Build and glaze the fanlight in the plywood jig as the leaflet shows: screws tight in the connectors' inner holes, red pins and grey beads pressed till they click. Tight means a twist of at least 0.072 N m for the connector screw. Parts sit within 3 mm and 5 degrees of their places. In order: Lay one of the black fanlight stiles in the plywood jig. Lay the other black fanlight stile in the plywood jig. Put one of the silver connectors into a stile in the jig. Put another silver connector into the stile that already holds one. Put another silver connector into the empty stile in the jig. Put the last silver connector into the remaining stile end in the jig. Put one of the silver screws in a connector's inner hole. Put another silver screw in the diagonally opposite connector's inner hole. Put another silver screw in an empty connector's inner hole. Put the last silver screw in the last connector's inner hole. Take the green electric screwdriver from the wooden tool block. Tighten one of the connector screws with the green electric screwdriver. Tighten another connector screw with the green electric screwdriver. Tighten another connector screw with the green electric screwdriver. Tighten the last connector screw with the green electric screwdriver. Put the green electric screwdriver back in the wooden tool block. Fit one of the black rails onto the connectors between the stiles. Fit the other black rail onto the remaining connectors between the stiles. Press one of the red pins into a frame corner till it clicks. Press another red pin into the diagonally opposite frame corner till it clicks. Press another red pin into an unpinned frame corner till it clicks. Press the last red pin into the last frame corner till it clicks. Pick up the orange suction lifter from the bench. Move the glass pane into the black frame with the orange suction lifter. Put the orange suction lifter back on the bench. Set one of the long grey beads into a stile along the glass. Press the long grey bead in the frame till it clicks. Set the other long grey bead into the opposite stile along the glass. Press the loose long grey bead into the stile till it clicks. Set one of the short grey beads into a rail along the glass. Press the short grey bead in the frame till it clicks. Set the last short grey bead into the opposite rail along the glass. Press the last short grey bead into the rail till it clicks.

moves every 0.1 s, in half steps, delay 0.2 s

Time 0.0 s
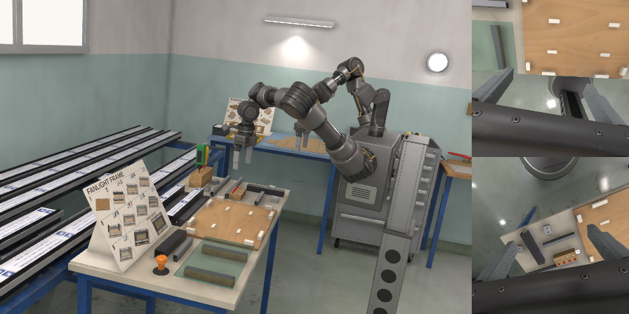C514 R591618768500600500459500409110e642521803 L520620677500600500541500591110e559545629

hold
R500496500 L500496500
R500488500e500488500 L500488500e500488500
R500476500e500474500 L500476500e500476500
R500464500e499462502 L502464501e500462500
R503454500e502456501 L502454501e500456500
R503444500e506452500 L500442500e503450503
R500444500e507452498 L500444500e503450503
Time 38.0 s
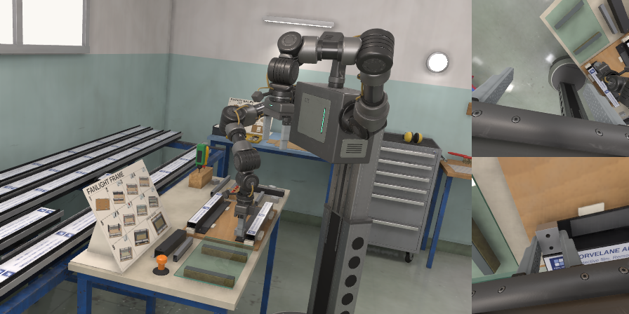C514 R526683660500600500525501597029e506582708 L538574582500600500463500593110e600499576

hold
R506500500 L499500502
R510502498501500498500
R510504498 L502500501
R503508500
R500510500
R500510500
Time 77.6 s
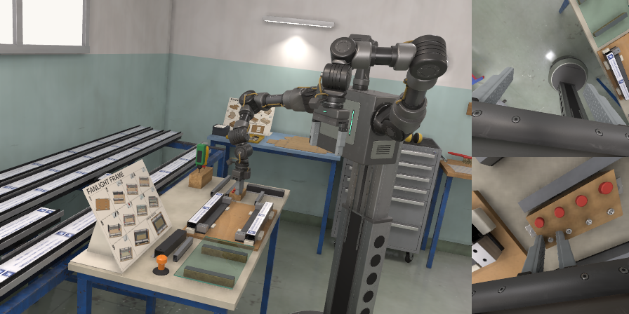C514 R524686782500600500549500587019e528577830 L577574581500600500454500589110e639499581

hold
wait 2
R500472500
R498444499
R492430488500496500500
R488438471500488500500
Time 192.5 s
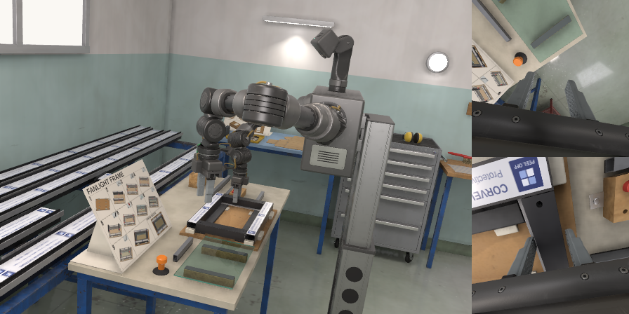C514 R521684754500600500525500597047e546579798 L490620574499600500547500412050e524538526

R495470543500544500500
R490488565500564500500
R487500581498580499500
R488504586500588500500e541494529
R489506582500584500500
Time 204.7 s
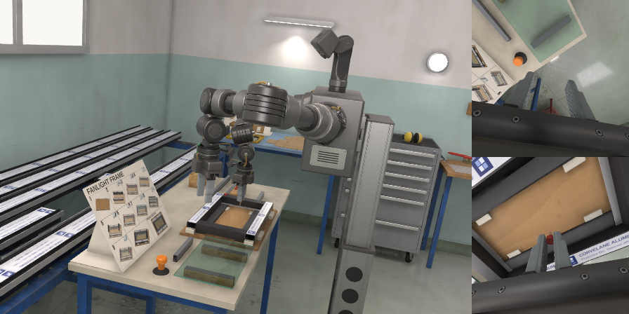C514 R525669709500600500547500588012e522574767 L490620574499600500547500412050e524538526

R509500374500464500500
R509500374500464500500
R509500374497464500500
R509504390497468500500
R506510409500474500500
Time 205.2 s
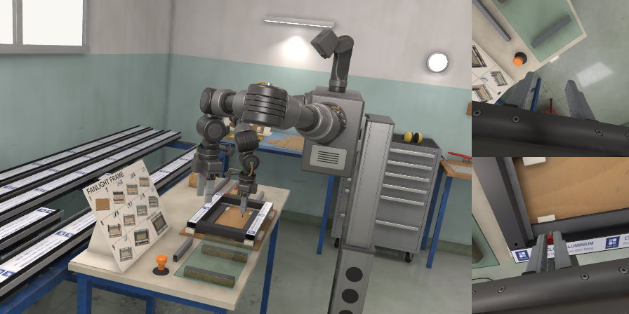C514 R527669677500600501517499599012e513573732 L490620574499600500547500412050e524538526

R503518440500482500500
R501526467e510526466
R500520487499496502500e506524490
hold
R502500501
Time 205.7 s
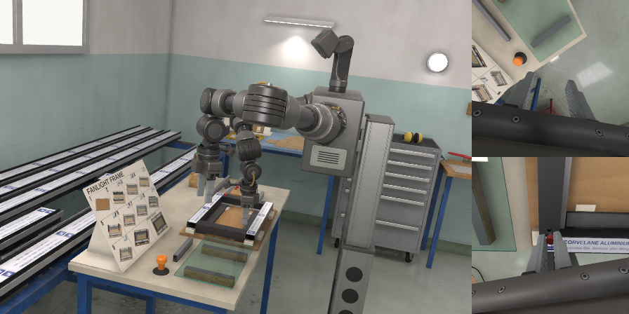C514 R528673659500600500500500600012e515577712 L490620573499600500547500412050e524538526

hold
hold
hold
hold
R499502502
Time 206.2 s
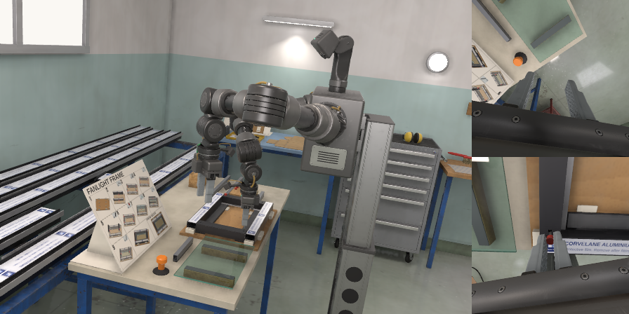C514 R528674659500600500499500600012e515578712 L490620574499600500547500412050e524538526

R500504500
R500508500
R500510500
R500512500
R500512500
R500512500
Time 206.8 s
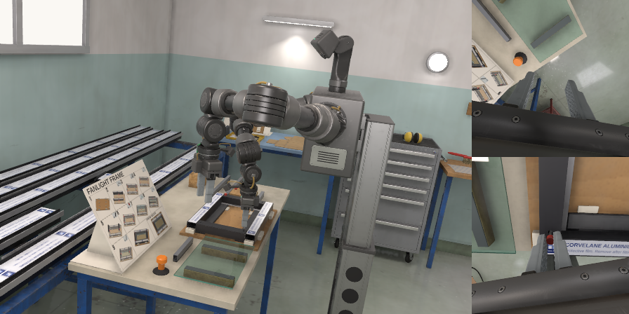C514 R528675659500600500499500600012e516579712 L490620574499600500547500412050e524538526

R500512500
R500512500
hold
hold
hold
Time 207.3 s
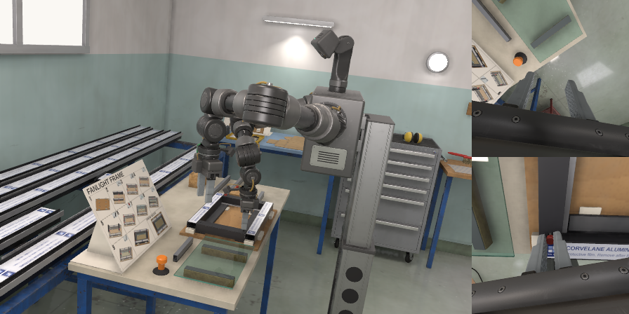C514 R528678659500600500499500600012e516581711 L490620574499600500547500412050e524538526

R500506500500502500500
R500510500
R500514500
R500516500
R500518500
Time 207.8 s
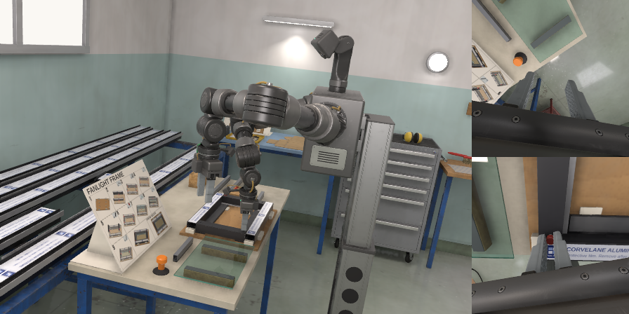C514 R528679659500600500500500600012e516582711 L490620574499600500547500412050e524538526

R500518500
hold
hold
R500506500
R500502500498500499510
R500502500498500499508
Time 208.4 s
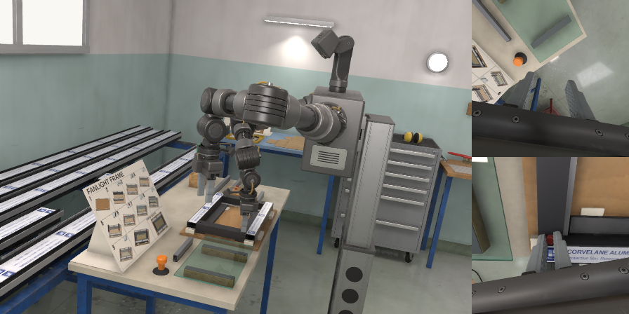C514 R528680659500600500500500600012e517583711 L490620574499600500547500412050e524538526

hold
R502500501
R502494501
R500476503
R499458507500502500505
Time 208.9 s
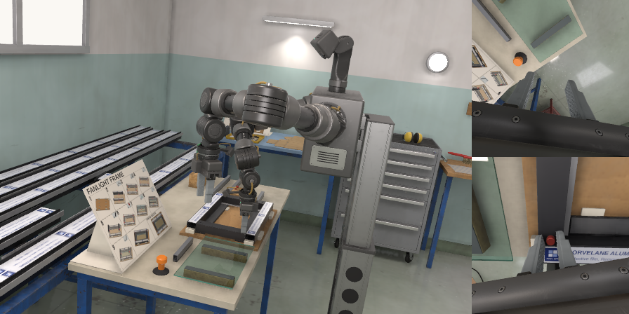C514 R528680659500600500500500600020e517583712 L490620574499600500547500412050e524538526

R498458527500508500500
R498474553500514500500
R495490587500522500500
R494498613500530500500
R494502628500534500500e503492625
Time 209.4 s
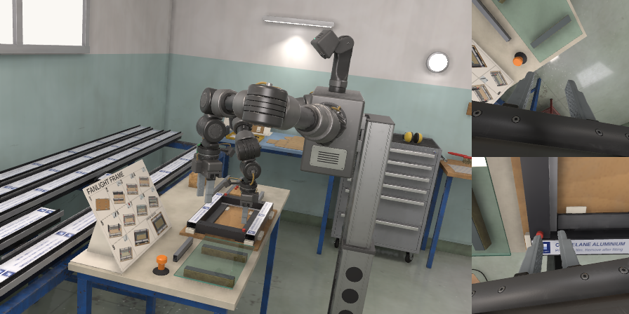C514 R528673666500600500507500600025e515578718 L490620573499600500547500412050e524538526

R495504631500534500500
R496504630500534500500
R496504627500534497500
R493502627501534498500
R494504628500534500500
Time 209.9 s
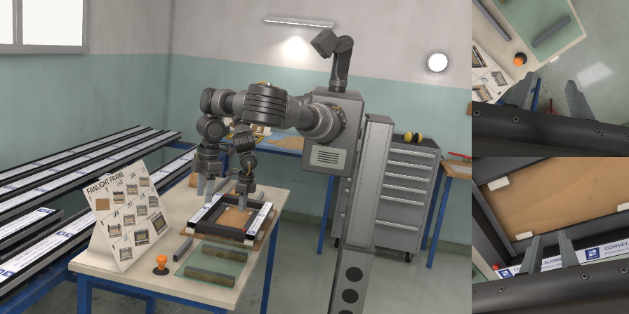C514 R526673698500600499535501593025e516577749 L490620574499600500547500412050e524538526

R496504627500534500500e557486616
R496504627500534500500e565484612
R494502628500534500500e572482604
R494502628500536500500
R493502627500536500500
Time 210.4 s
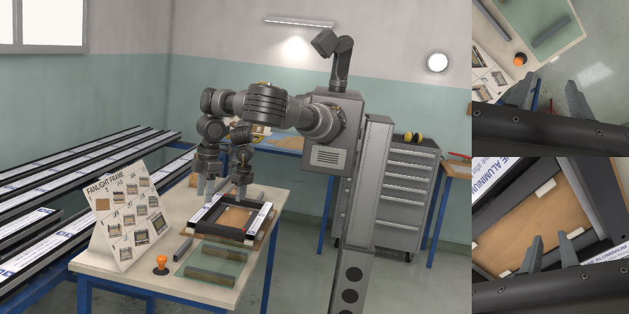C514 R524674730500600499562501579025e529574780 L490620574499600500547500412050e524538526

R494504628501534498500
R494504628501534498500
R494504628500534500500e573486556
R494506628500534500500e571488549
R494506625502534501500e562492539
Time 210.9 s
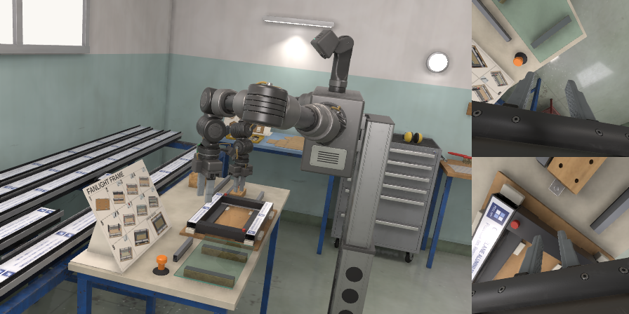C514 R523675763501600499583500556025e550571802 L490620574499600500547500412050e524538526

R495506618502532501500e551494530
R495506608502528501500e537494521
R495504584500522500500
R495504559500516500500
R498502530
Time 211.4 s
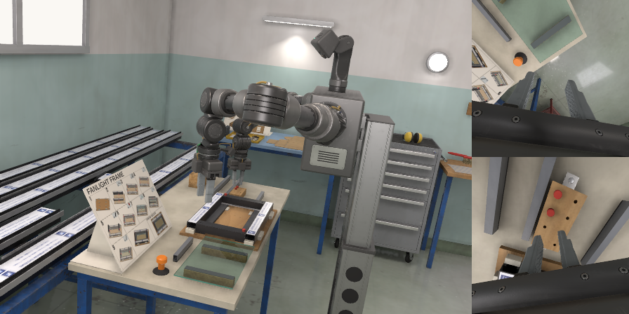C514 R521677793500600499595500532025e564569812 L490620574499600500547500412050e524538526

hold
hold
hold
hold
hold
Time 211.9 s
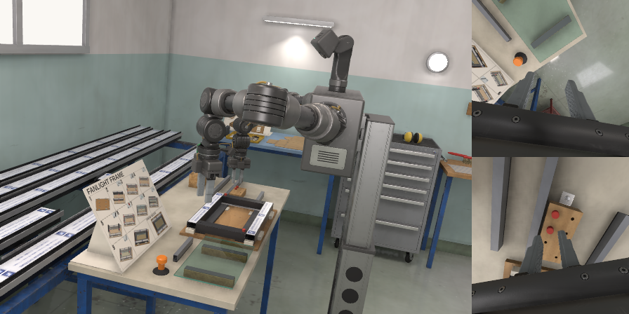C514 R521677798500600499596500527025e566569813 L490620574499600500547500412050e524538526

hold
R500500497
hold
R500500500500502500500
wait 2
R502520501
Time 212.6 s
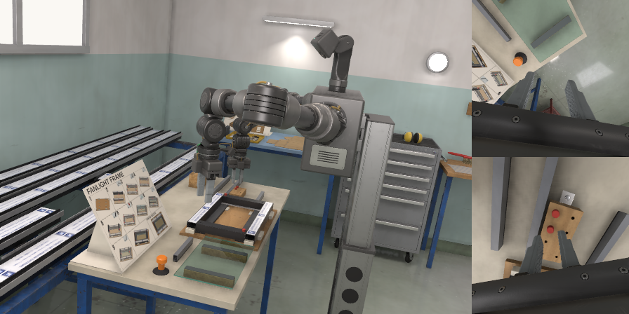C514 R521677798500600499596500526025e566569813 L490620574499600500547500412050e524538526

R502538501
R500542500
R499532502
R499520502
hold
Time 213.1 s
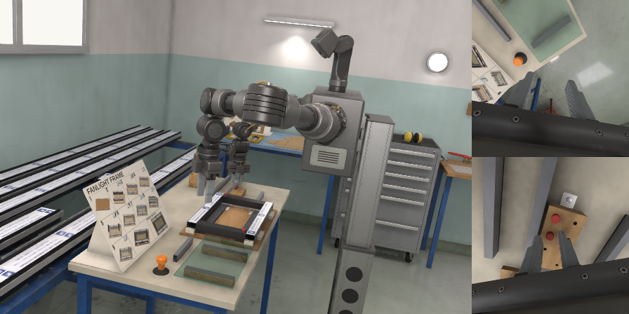C514 R521684798500600499597500526025e565572811 L490620574499600500547500412050e524538526

hold
R500498500502500501475
hold
hold
hold
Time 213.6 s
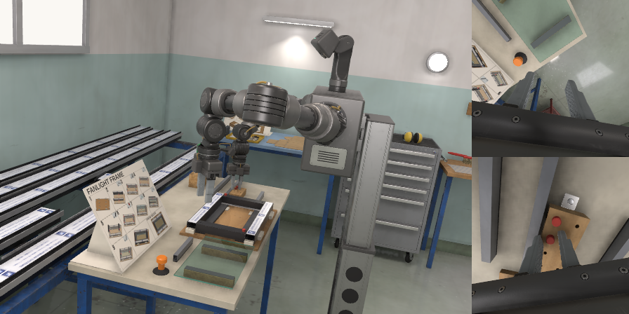C514 R521685798500600500596500526025e564574811 L490620574499600500547500412050e524538526

hold
hold
hold
hold
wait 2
R501474498
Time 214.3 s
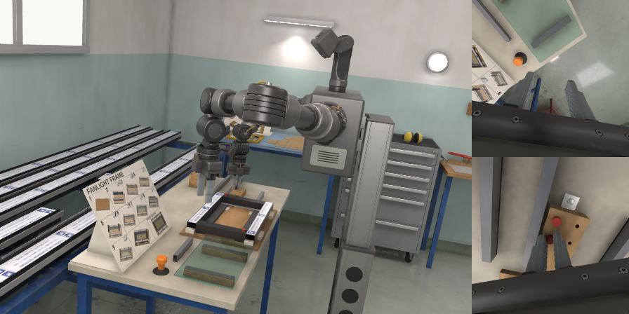C514 R521685798500600500596500526012e564574811 L490620574499600500547500412050e524538526

R503450497
R509440486500498500500
R520446470498494499500
R534462440498488499500
R549478416498484499500e503486503
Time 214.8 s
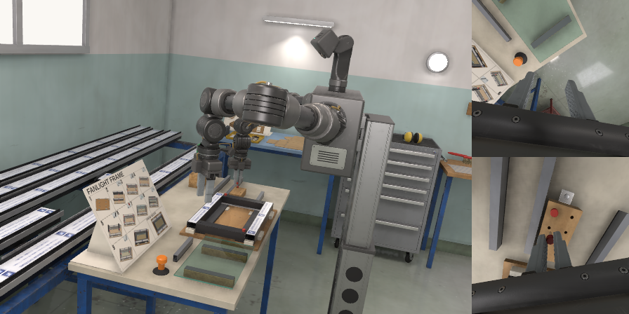C514 R522676797499600500596500527012e567570813 L490620574499600500547500412050e524538526

R557486401500480500500
R562488395500480500500
R563488394500480500500
R563488394498480499500
R560488397500480497500
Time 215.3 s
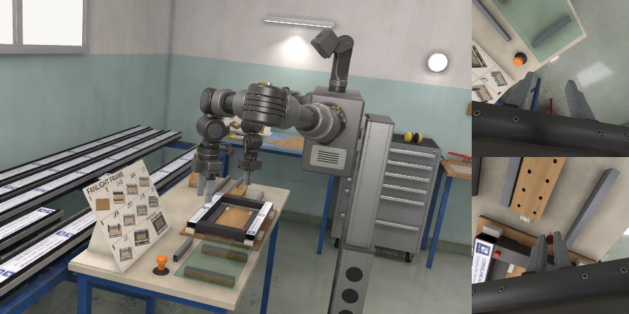C514 R535671774499600500591501541012e568567814 L490620574499600500547500412050e524538526

R558492400500480497500
R549498416498482499500e434518455
R538506436498488499500e445520459
R525520461500492500500
R514530480
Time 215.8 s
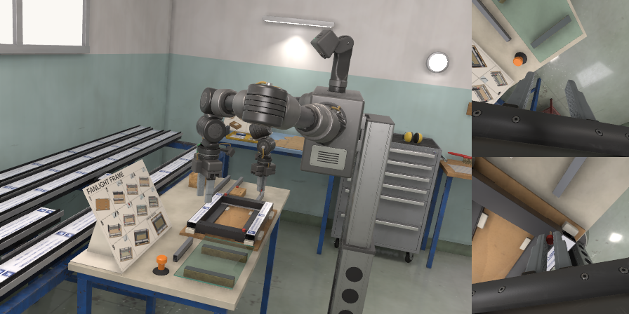C514 R549669750500600500583500556012e555571806 L490620574499600500547500412050e524538526

R505524494
hold
hold
hold
hold
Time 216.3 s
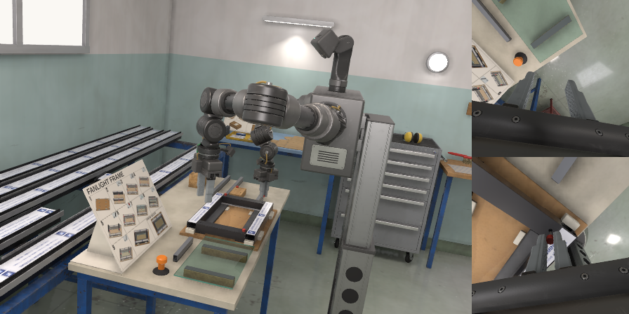C514 R551673746500600500582500558012e550576801 L490620574499600500547500412050e524538526

R502502501
R500504503
R500506503
R500508500
R500510500
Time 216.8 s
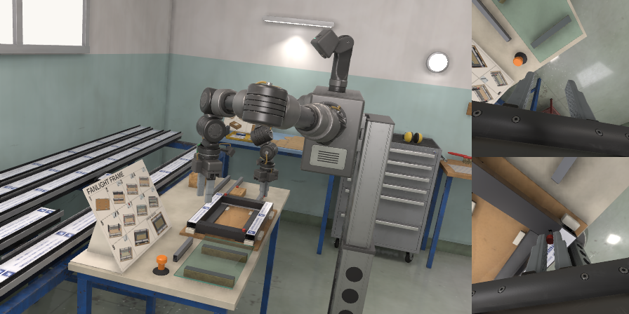C514 R551674747500600500582500558012e550577802 L490620574499600500547500412050e524538526

R498510499
R500510500
R500512500
R500512500
R500510500
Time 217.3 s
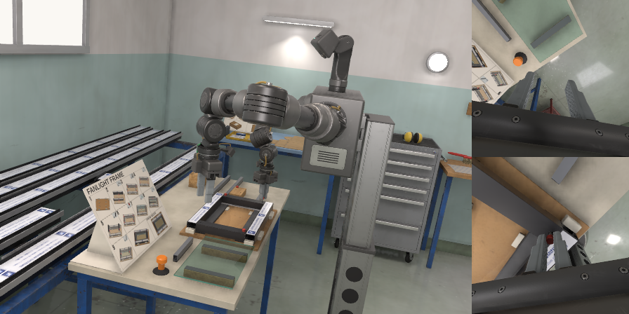C514 R551676747500600500582500558012e551579801 L490620574499600500547500412050e524538526

R500508500
hold
hold
hold
R500508500
R502512501
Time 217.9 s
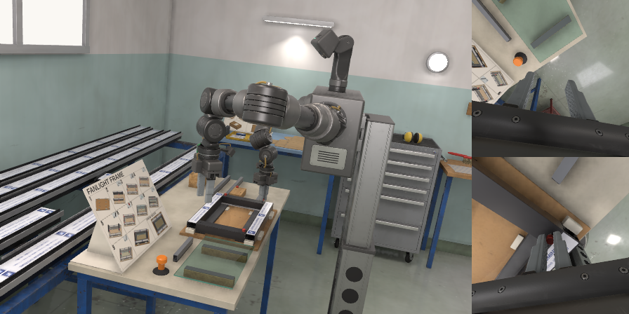C514 R551678747500600500582500558012e551580801 L490620574499600500547500412050e524538526

R502514501
R500516500
R500518500
R500518500
hold
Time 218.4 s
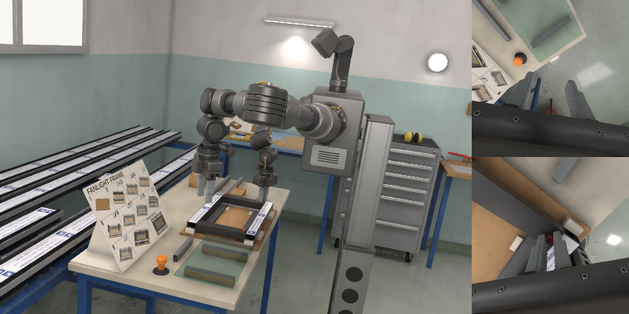C514 R551680747500600500582500558012e552581801 L490620574499600500547500412050e524538526

hold
R500506500
R500502500498500499510
R500500500498500499508
hold
hold
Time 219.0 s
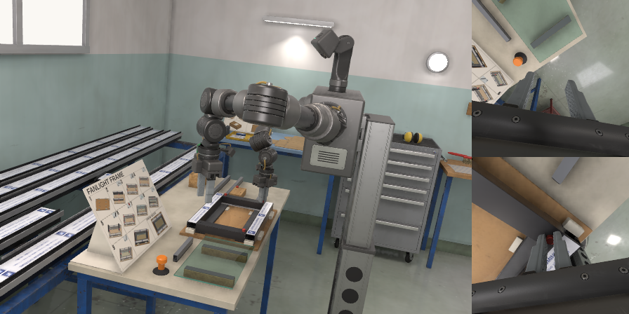C514 R551680747500600500581500558012e552582801 L490620574499600500547500412050e524538526

R501496498
R500478500
R499460504500502500500
R492460519500508500500
R482472537500516500505
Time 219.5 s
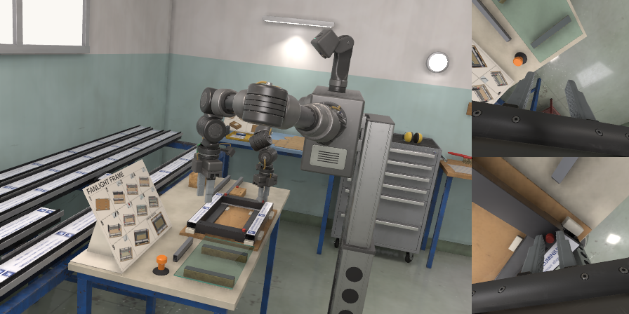C514 R551679746500600500582500558020e552581802 L490620574499600500547500412050e524538526

R469488565500528500500e549466538
R460500589500536500500e563470543
R454508602500542500500e564476538
R451508605500544500500
R448508605500546500500
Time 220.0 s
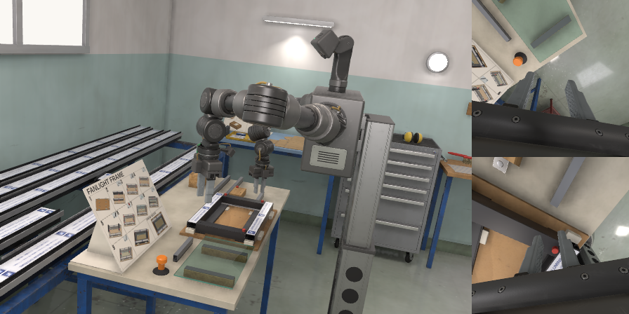C514 R545673759500600500591500542025e561572809 L490620574499600500547500412050e524538526

R448506605500544500500
R447508607502544501500
R451508605502544501500
R454508595500542500500
R461506584500536500500e490498497
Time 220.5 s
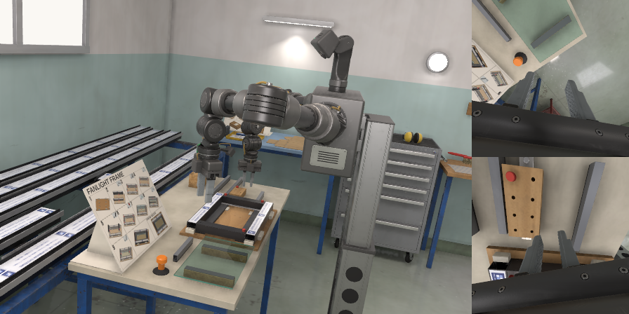C514 R532675785500600499600500504025e572569815 L490620574499600500547500412050e524538526

R467504564502528501500
R477502546502518501500
R488502524502510501500
hold
hold
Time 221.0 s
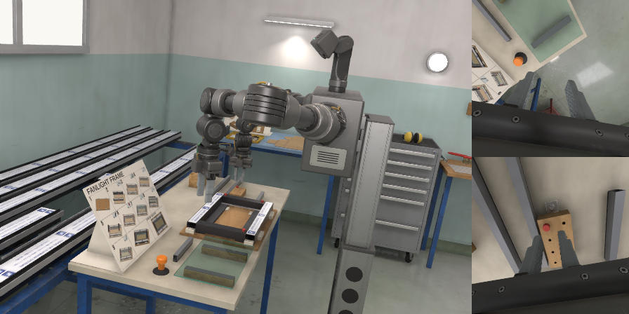C514 R523677805500600499597500476025e570569815 L490620574499600500547500412050e524538526

hold
R500520500
R500538500
R501544498
R498534499
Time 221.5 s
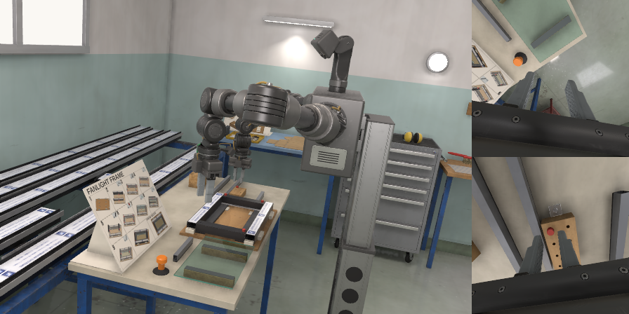C514 R523679806500600500597500474025e570570814 L490620574499600500547500412050e524538526

R500520500
hold
R501500498
R501500498501500498475
hold
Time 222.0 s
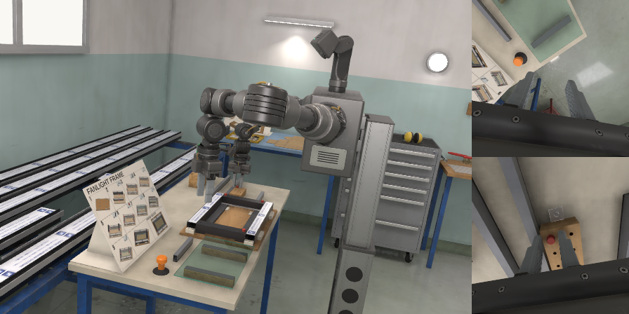C514 R522685806500600500597500475025e568575813 L490620574499600500547500412050e524538526

hold
hold
hold
hold
hold
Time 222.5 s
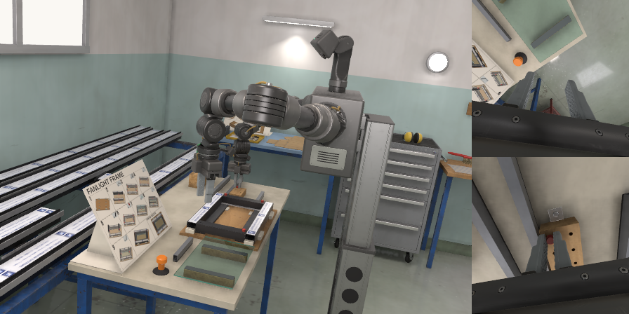C514 R523685806500600500597500475012e568575813 L490620574499600500547500412050e524538526

hold
R500474500
R500450497499498502500
R496438483499496502500
R491444464500492500500
R481458432500484500500e474478491
R470472405500476500500e454484480
